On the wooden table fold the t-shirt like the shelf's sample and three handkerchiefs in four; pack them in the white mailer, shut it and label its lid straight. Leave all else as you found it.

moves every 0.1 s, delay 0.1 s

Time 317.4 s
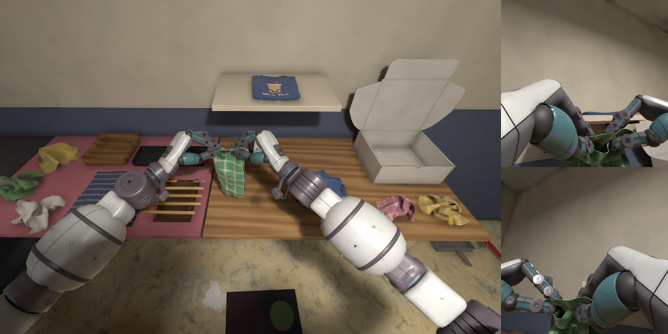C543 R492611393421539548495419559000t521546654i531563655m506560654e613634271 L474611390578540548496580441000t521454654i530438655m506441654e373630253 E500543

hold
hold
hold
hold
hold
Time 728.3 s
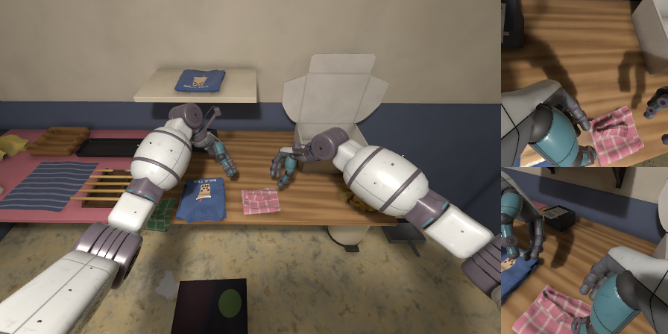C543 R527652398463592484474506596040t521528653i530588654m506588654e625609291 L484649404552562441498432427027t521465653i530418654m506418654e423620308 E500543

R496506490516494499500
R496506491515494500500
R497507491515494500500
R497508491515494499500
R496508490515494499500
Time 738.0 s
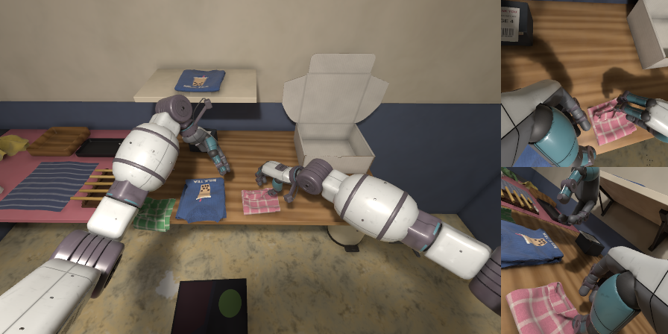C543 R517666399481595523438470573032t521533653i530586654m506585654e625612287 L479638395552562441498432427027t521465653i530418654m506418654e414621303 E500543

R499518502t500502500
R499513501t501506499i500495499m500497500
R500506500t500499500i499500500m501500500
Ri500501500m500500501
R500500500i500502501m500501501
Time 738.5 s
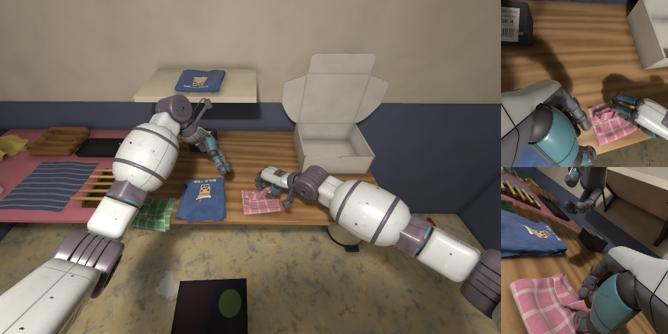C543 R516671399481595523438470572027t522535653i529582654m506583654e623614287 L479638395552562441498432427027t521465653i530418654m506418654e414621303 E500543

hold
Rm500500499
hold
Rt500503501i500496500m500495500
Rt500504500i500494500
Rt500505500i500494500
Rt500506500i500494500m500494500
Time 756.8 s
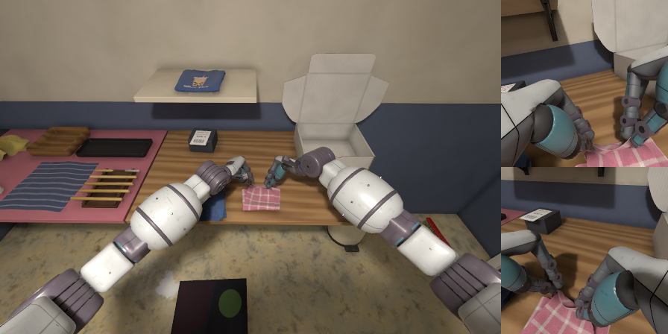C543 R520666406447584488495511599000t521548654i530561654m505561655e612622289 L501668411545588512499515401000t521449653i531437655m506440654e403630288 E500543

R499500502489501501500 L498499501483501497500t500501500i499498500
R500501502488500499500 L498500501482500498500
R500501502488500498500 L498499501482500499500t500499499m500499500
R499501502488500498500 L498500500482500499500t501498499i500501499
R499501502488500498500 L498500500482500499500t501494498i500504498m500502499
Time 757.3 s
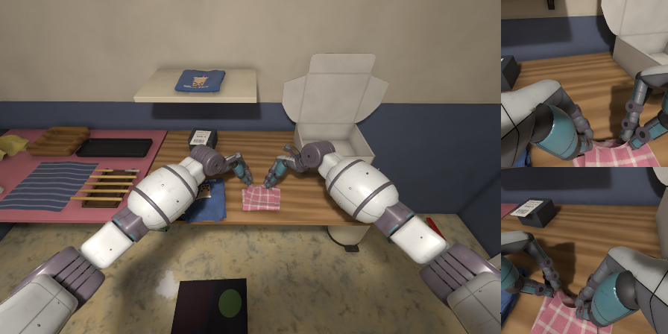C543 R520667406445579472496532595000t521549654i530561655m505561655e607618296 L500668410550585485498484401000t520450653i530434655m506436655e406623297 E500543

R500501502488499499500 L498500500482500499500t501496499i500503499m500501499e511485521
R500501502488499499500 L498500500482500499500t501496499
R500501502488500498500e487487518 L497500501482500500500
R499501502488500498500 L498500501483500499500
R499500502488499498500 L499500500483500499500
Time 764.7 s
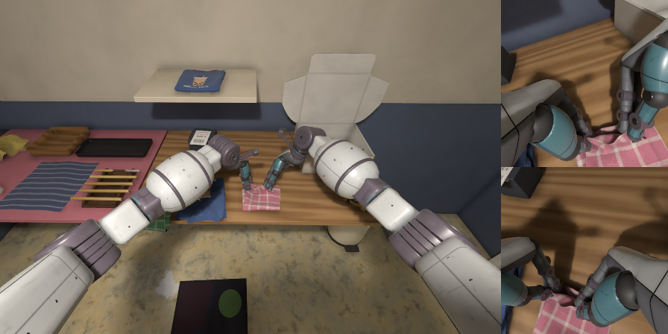C543 R520669405448566446497562578000t521549654i530562655m505561655e596612308 L500673408529591472501470405000t518450653i530440654m506439653e412617306 E500543

R500502499 L496500496490498495500e501496504
R500502499 L496500496490498495500e501497503
R500503498 L497501495491498495500
R501502498 L496500495492498495500
R500501497 L496500494492499496500
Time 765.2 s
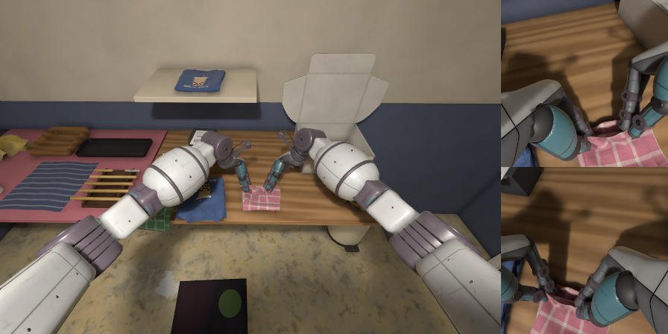C543 R520670404448566446497562578000t521549654i530562655m505561655e596612308 L499673405538583459501455411000t518450653i530440654m506439653e412616307 E500543

R500501497 L496501493492499496500
R500502497 L497500493493499496500
R501502497 L496501493493498496500
R501502497 L496501493493498496500
R501502497 L497501493493499496500
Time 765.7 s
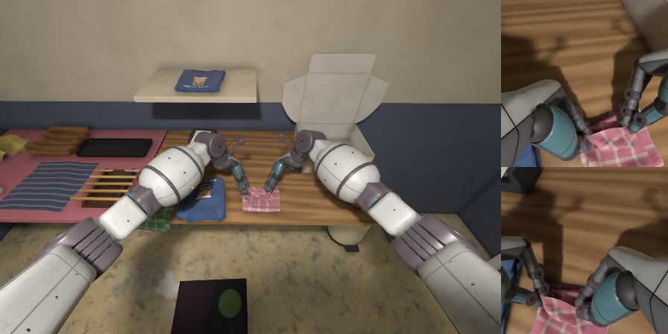C543 R520671403448566446497562578000t521549654i530562655m505561654e597613307 L497673401545573449499443418000t518450653i530439654m506439653e412616307 E500543

R501502498 L497500494494499497500
L497500496495499498500
L498501497
R501500500
hold
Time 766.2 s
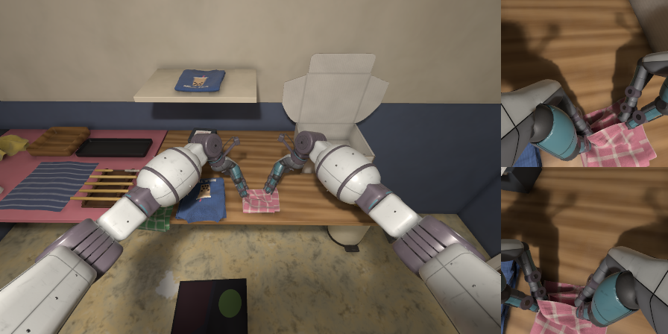C543 R520671402448566446497562578000t521549654i530562655m505561654e597614306 L497673398548568445498438422000t518450653i530439654m506439653e412617306 E500543

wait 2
R501500501 L499500502
R501500502 L499500503
R501500504 L499499505
R501500506 L500499506
R501500507 L500499507
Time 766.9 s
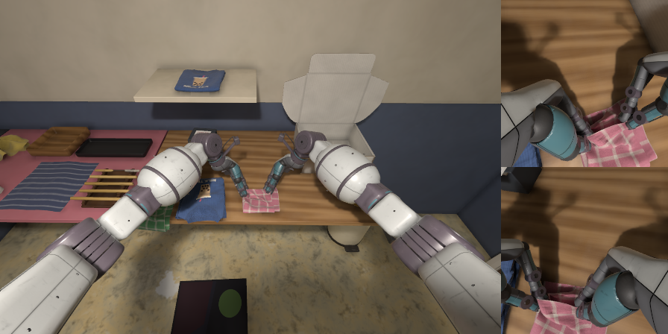C543 R520671403448566446497562578000t521549654i530562655m505561654e596613307 L497673399548568445498438422000t518450653i530439654m506439653e413616307 E500543

R500500506 L500499507
R500501506 L500499508
R500500506 L500499507
R500500505 L500499506
R501500504 L500499504
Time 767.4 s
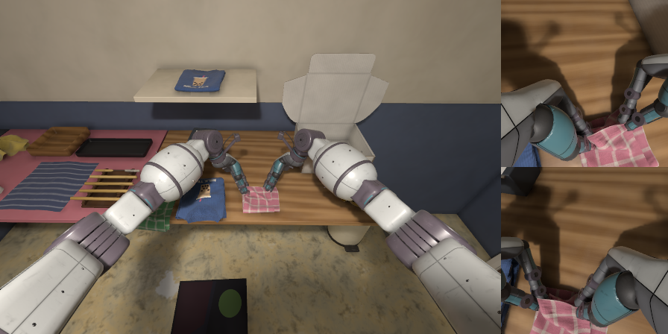C543 R520671406448566446497562578000t521549654i530562655m505561654e593612309 L497672403548568445498438422000t518450653i530439654m506439653e416614310 E500543

hold
hold
hold
R501500500 L500500501
L501500501
R503500501 L502500502
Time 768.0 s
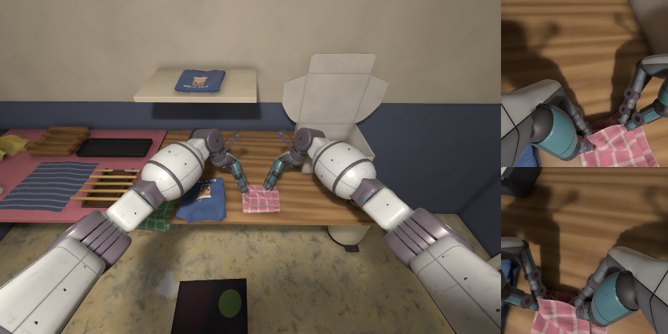C543 R520671407448566446497562578000t521549654i530562655m505561654e593612310 L497672404548568445498438422000t518450653i530439654m506439653e417614310 E500543

R504500501 L503500502
R504500502 L504500502
R504500501 L504500502
R503500501
R503500501 L501500501
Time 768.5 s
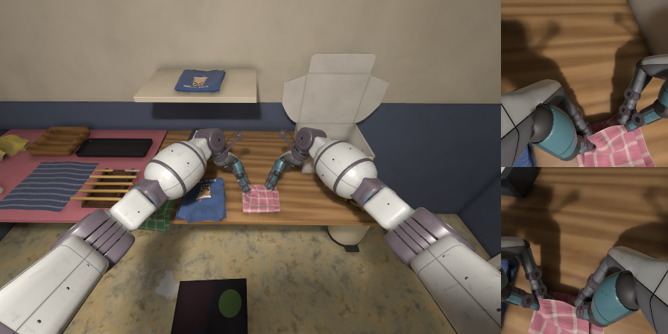C543 R522671408448566446497562578000t521549654i530562655m505561654e593611310 L499672405548568445498438422000t518450653i530439654m506439653e419614311 E500543

hold
hold
hold
Rt502515495i499492497m501498498 L500500501t504487495i499507497m500501499
R500499501t501504498i500505501m501506500 L500499501t504498498i500497500m500493500
Rt501492499i500513500m501514500 L500498502t503509500i500486501m500491500
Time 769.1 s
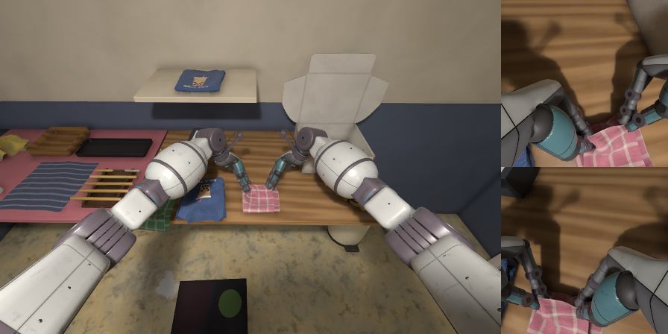C543 R522671408448566446497562578000t521549654i530562655m506563654e593611310 L499672405548568445498438422000t518451653i530440654m506438653e419614311 E500543

R500498501t501488499i500517501m500517500 L499497502t503513501i500482502m500485502
R500498501t501486500i499518500 L500497501t504513501i499480501m500487502
R500497502t500492500i500510499 L500498501t501508500i500489499
R500497502i500502499 L500498502t500502500i500497499
R500498503 L500499503
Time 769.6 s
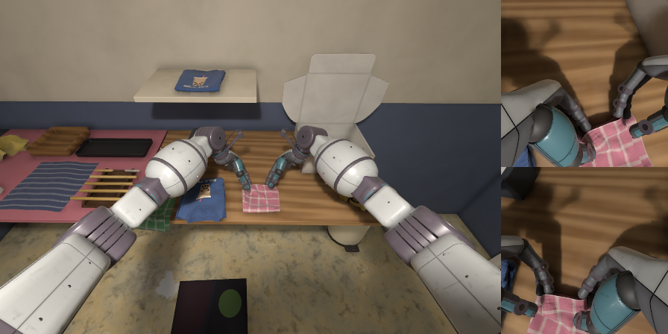C543 R522670409448566446497562578023t521536653i530580655m506579654e593610310 L499671406548568445498438421023t522464653i530420655m506422655e420613312 E500543

R500499505 L500499504
R500499506 L499499505
R500499507 L499499506
R501499507 L499500507
R502499507 L499500508
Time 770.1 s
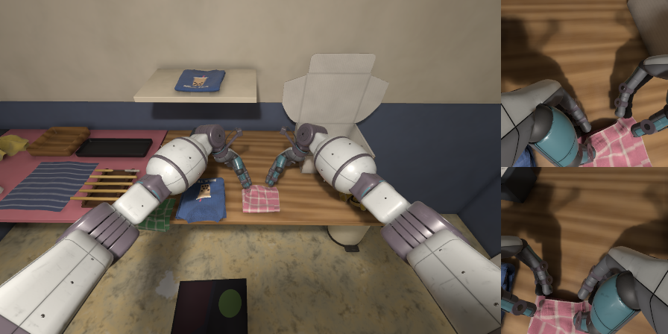C543 R522670412448566446497562578023t522536653i530579654m506580654e591609313 L499671409548568445498438422022t521463654i530421655m506421655e422611314 E500543

R503499508 L498499508
R503498509 L497498508
R504497509 L495496508
R505494508 L494493508
R507490507 L493490507
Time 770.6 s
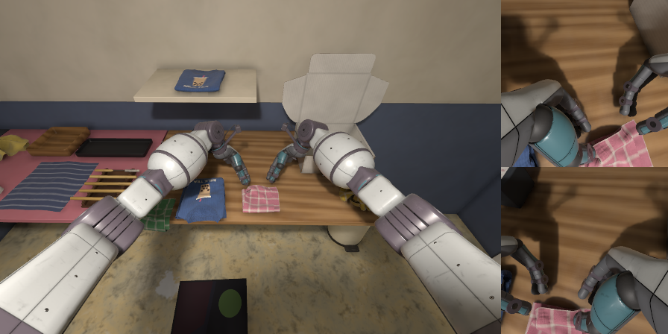C543 R524668416448566446497562578023t522536653i530579654m506580654e588606316 L497669413548568445498438422022t521463654i530421655m506421655e424608316 E500543

R508484506 L492484506
R510478504e509488504 L491478504
R510471501 L489471501
R511469499 L489469499e483490501
R507480498 L493479498
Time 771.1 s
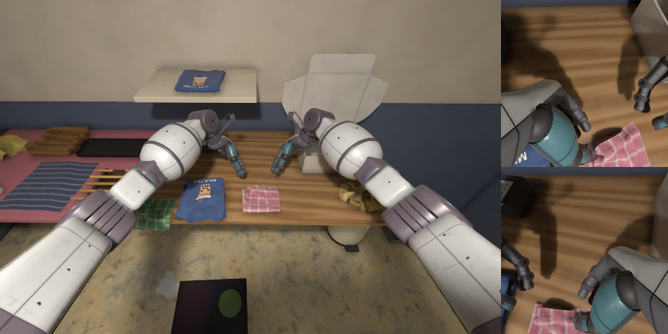C543 R529656418448566446497562578023t522536653i530579654m506580654e593601317 L492657415548569445499438421022t521463654i530421655m506421655e419604318 E500543

hold
R500499501
hold
hold
hold
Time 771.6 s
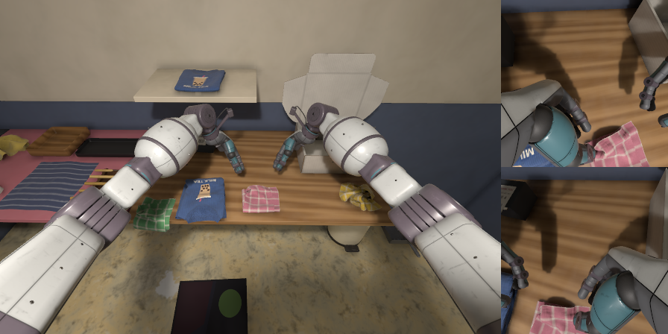C543 R530654418448566446497562578023t522536653i530579654m506580654e594600316 L491655415548568445498438421022t521463654i530421655m506421655e417603317 E500543

R500499499 L500499499
R500499499
hold
R500500500
hold
hold
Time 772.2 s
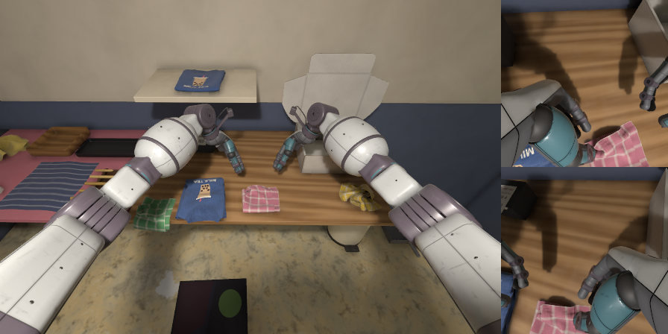C543 R530654417448566446497562578023t522536653i530579654m506580654e594600316 L491655415548568445498438422022t521463654i530421655m506421655e417603318 E500543

R502498497501499499500t500496500i500504500m500504500 L502497498502503500500t500502500i500498500m500497500
R503497495503498499500t500493500i500508500m500507500 L503495496505506501500t500506500i500495500m500494500
R506495492506498498500t500490500i500511500m500510500 L504492493508509502500t500509500i500491500m500491500
R507494490507498497500t500489500i500511500m500511500 L504490491510511503500t500511500i500489500m500489500
R509493489508498496500t500488500i500511500m500512500 L504489490511512504500t500509500i500491500m500491500
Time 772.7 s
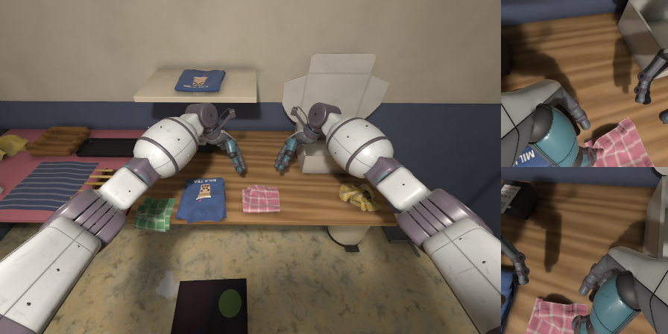C543 R532652415451571449497557582039t521529653i530588654m506588654e598601314 L492653412541574447492445417035t521470654i530414655m506414655e416604317 E500543

R508493489508497497500t500488500i500511500m500512500 L505489490511512504500
R508494489507497497500t500489500i500510500m500510500 L506490490511512503500
R508495489507497497500 L505490490511512503500
R508493489507497497500 L505490490511512503500
R509493488507498497500 L505490490511512503500
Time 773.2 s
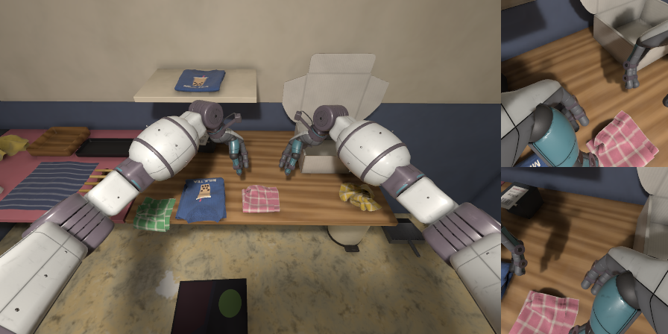C543 R537649409459581458496544590069t521513653i530602655m505603654e611604305 L494647407524587458474464411049t521477654i530407655m506407655e408605313 E500543

R508494488508498497500 L506490489510512503500
R508494489508497497500 L507491489510512503500
R508494489507497497500 L507491489511513503500
R508495488507497497500e519496487 L507492489511513503500
R508495488507497497500 L507492489511512503500
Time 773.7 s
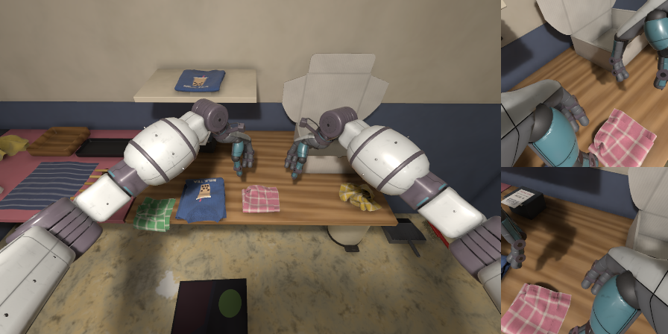C543 R541646404466589468494531595070t521513653i530603655m505603654e621604298 L497643402510596472456479413049t521477654i530407655m506407655e403605311 E500543

R510495488508497496500 L508492489511512503500
R509497487508497496500 L508493488511512503500e490497497
R510498487508498497500 L509493488511512503500
R510497487507498497500 L508493489511512503500
R510499487507497497500 L508494488510512504500
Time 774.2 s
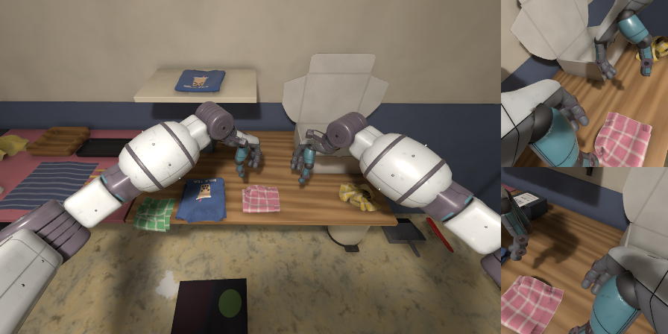C543 R547645398473594481491518598070t521513653i530603655m505603654e631603289 L501639397500600492438494422049t521477654i530407655m506407655e398604309 E500543

R511499487507497497500 L508495489510512504500
R511499487507497497500 L509494489511513503500
R511499486508497497500 L509495488511513503500
R511499486508498496500 L509495488511512503500
R511500486507498496500 L508496489511512503500
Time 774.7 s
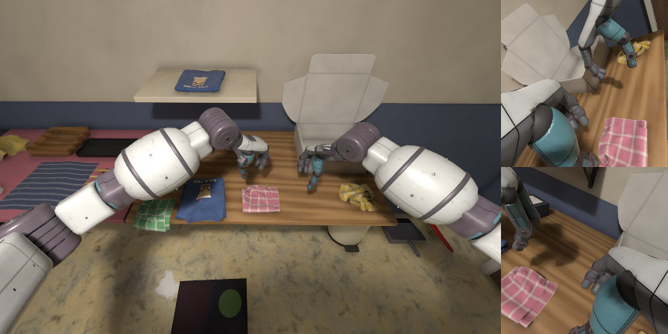C543 R553644391480598493487504599070t521513653i530603655m505603654e640602279 L505637392494599513422504437049t521477654i530407655m506407655e394604307 E500543

R511500487507497497500 L508497488511512503500
R511501487508497497500 L508498489511512503500
R511500486508497497500 L509499489511512503500
R511500486507497497500 L508499490511512504500
R511500486507498497500 L508499489511512504500
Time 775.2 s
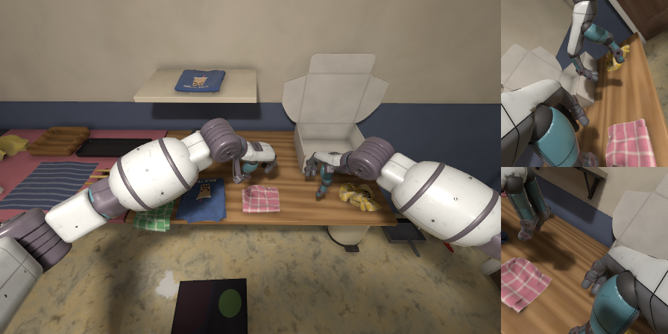C543 R559644385486599506482491598070t521513653i530603655m505603654e648600269 L509635387493594534410509457049t521477654i530407655m506407655e391604304 E500543

R511500486508498497500 L508499490511512503500
R512501486508497496500 L508500490510512503500
R511501486508497496500 L508500490511513503500
R511500487507497497500 L507499491511512503500
R509500489506498497500 L506500492509510503500
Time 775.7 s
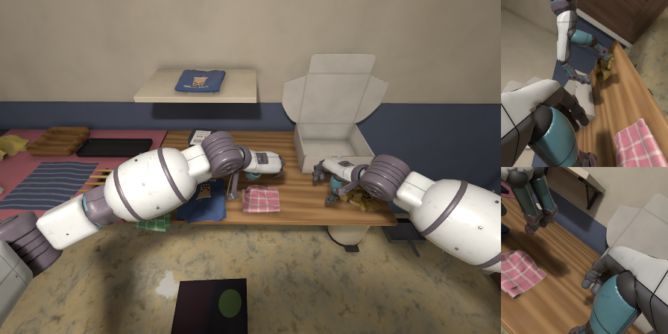C543 R565644378492598520477479595070t521513653i530603655m506603654e655596258 L514635382498585553402510480049t521477654i530407655m506407655e387604302 E500543

R507500492504499498500 L504500494506507502500
R503501496502499499500 L502500497503504501500
hold
hold
hold
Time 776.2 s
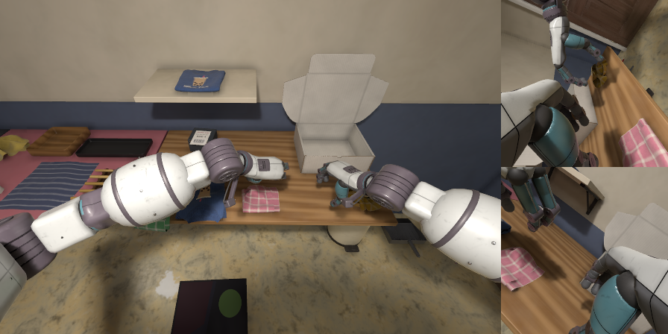C543 R567644376494597524475475594070t521513653i530603655m506603654e656595254 L515634381500581558401509488049t521477654i530407655m506407655e386604301 E500543

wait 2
B500499500
B500496500
B500492500
B500488500
B500484500
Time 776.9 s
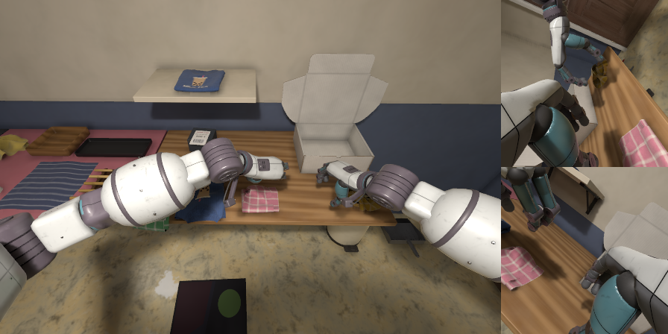C543 R567644376494597524475476594070t521513653i530603655m506603654e658595255 L515634381500581558401509488049t521477654i530407655m506407655e387604301 E500543

B500480500
B500476501
B500472501
B500470501
B500467500
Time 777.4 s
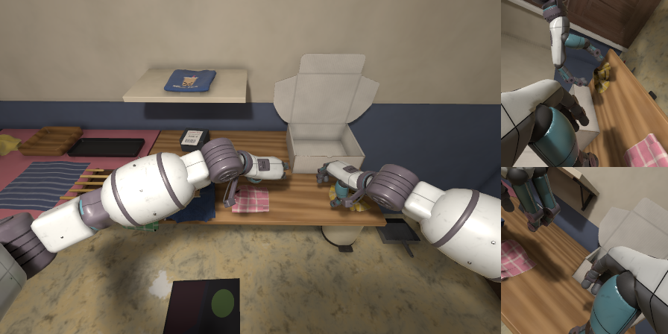C543 R567644376494597524475476594070t521513653i530603655m505603654e658595255 L515634381500581558401509488049t521477654i530407655m506407655e388604301 E500543

B500465500
B500463501
B500462501
B500461501
B500460501
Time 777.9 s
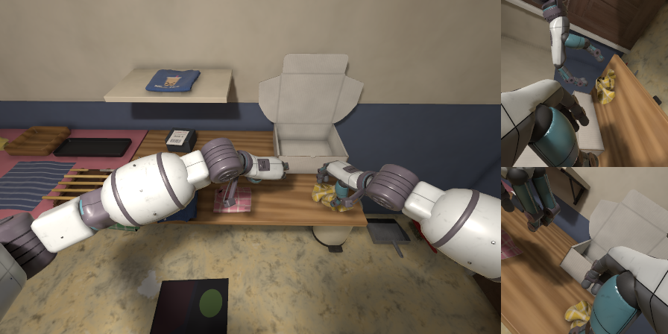C543 R567644376494597524475476594070t521513653i530603655m506603654e659595255 L515634381500581558401509488049t521477654i530407655m506407655e388604301 E500543

B500460501
B500461500
B500462500
B500463501
B500465501
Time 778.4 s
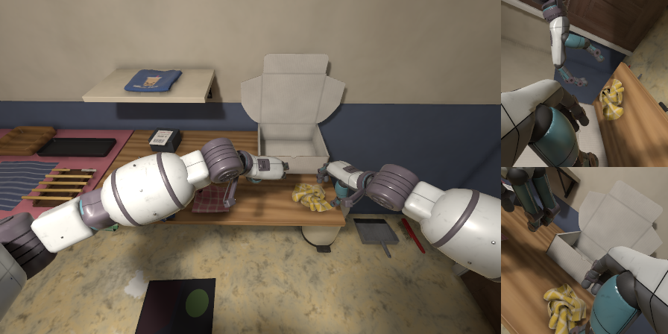C543 R567644376494597524475476594070t521513653i530603655m506603654e658595255 L515634381500581558401509488049t521477654i530407655m506407655e388604301 E500543

B500467501
B500470500
B500473500
B500476500
B500480501
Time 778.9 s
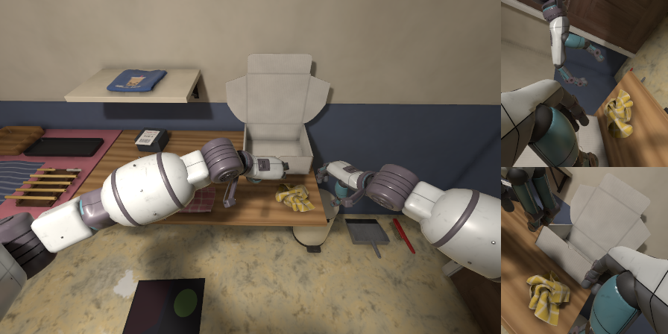C543 R567644376493597524475476594070t521513653i530603655m505603654e657595255 L515634381500581558401509488049t521477654i530407655m506407655e387604301 E500543

B500484501
B500488500
B500492500
hold
hold
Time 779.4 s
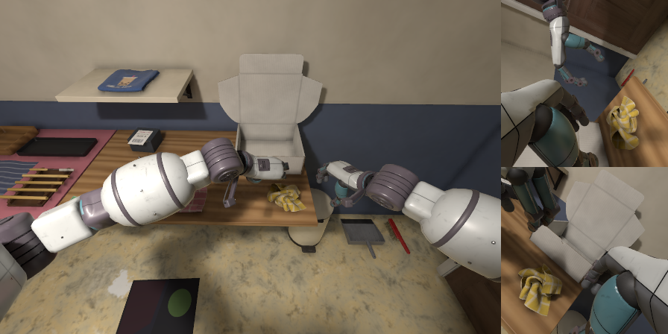C543 R567644376493597524475476594070t521513653i530603655m505603654e656595255 L515634381500581558401509488049t521477654i530407655m506407655e386604301 E500543

hold
R497502499502502502500t500505500i500497500m500497500
R496505498505504504500t500509500i500493500m500494500
R495509496509506506500t500512500i500490500m500491500
R492510496511508507500t500512500i500489500m500489500
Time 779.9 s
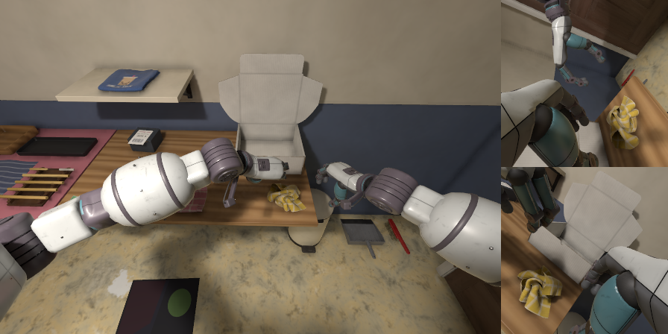C543 R566645376492596527478472594063t521516653i530600655m506600654e656597253 L515634381500581558401509488049t521477654i530407655m506407655e386604301 E500543

R490512494512508508500t500499500i500498500m500497500
R489512495512509508500t500502500i500498500m500499500
R490513495513509508500t500498500i500499500m500499500
R490513496513509508500t500503500i500495500m500495500
R490514497513509508500t500504500i500495500
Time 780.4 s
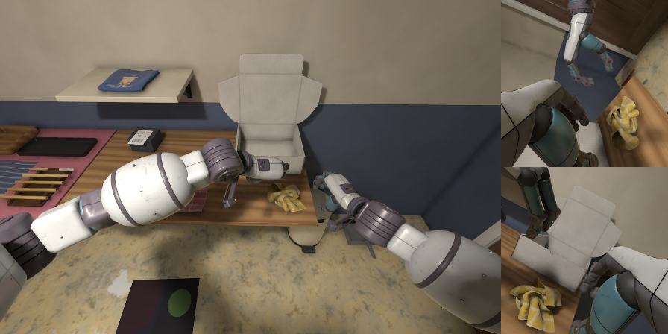C543 R560651374483585549499450586047t521524653i530591655m506592654e645620236 L515634381500581558401509488049t521477654i530407655m506407655e386604301 E500543

R488515499513509509500t500504500m500496500e453553465
R485517503512509509500t500504500m500499500e442555467
R483519508512509508500t501509499i500495499m500497499e430555471
R482522513513510508500t500501500i499500500m500499500e427549479
R482524516512509507500i500501500e432539488
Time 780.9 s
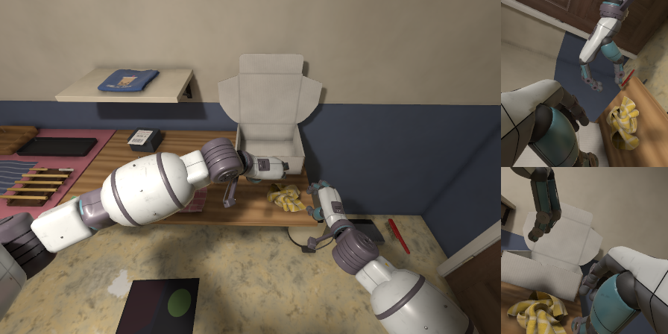C543 R554657376480572567518436574037t522529653i530586654m506588654e623642223 L515634381500581558401509488049t521477654i530407655m506407655e386604302 E500543

R485522517508506505500e450526499
R490516515e470514505
R496509508e487506505
R499503503e496502502
Re500500501
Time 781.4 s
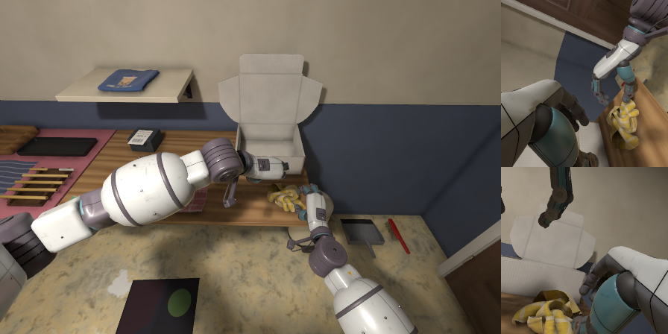C543 R548667383481562576530429564038t522529653i530587654m506587654e601654221 L515634381500581558401509488049t521477654i530407655m506407655e386604301 E500543

hold
hold
R501501503
R502502506
R502502508
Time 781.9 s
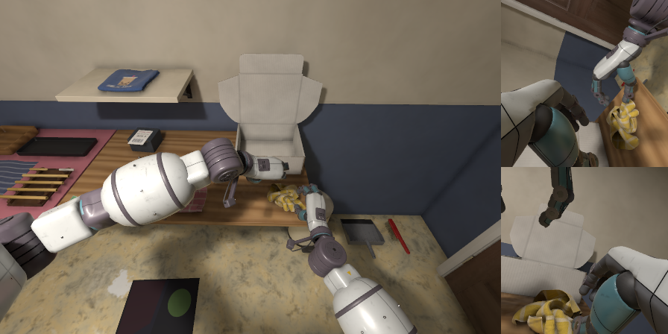C543 R548667384481562576530429564038t522529653i530587654m506587654e601654223 L515634381500581558401509488049t521477654i530407655m506407655e386604301 E500543

R501503509
R501502509
R500502509
R499500509
R498499509
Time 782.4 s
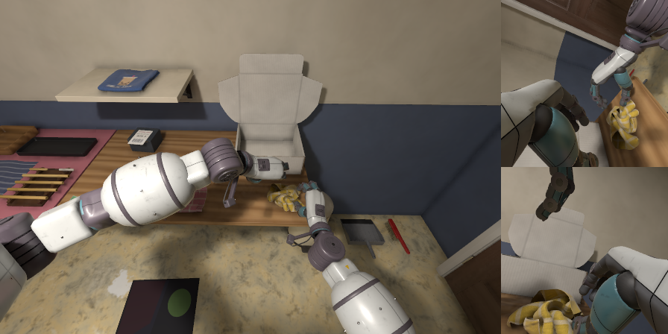C543 R549668389481562576530429564038t522529653i530587654m506587654e599654227 L515634381500581558401509488049t521477654i530407655m506407655e386604301 E500543

R498498509
R498498507
R498498504
hold
hold
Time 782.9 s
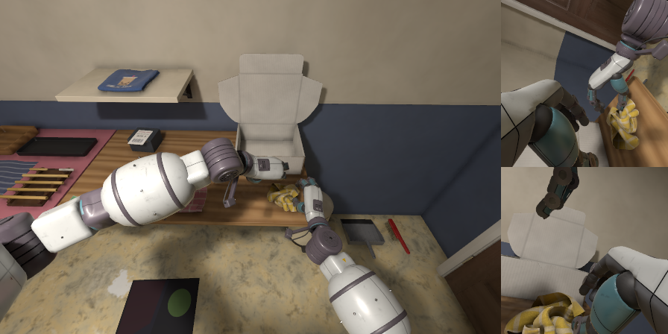C543 R548667393481562576530429564038t522529653i530587654m506587654e599654229 L515634381500581558401509488049t521477654i530407655m506407655e386604301 E500543

hold
hold
hold
R501500501
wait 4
R498502499
R496504498
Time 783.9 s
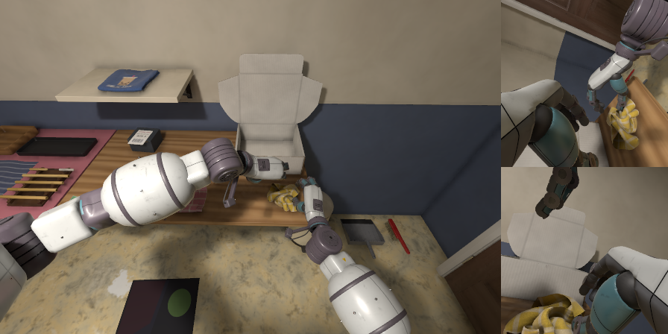C543 R548667393481562576530429564038t522529653i530587654m506587654e599654230 L515634381500581558401509488049t521477654i530407655m506407655e386604301 E500543

R495505499
R495504501
R496503504
R497502506
R498500506e501499508
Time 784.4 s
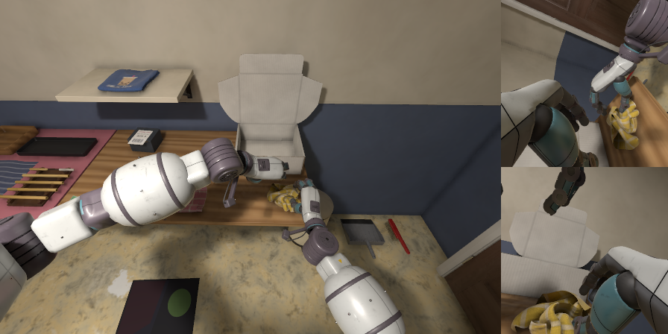C543 R546669393482562576529429564038t522529653i530587654m506587654e595655230 L515634381500581558401509488049t521477654i530407655m506407655e386604302 E500543

R499499505
R500499503
hold
hold
R500500499t500501500i500499500m500499500
R500499498t500505500i500496500m500495500
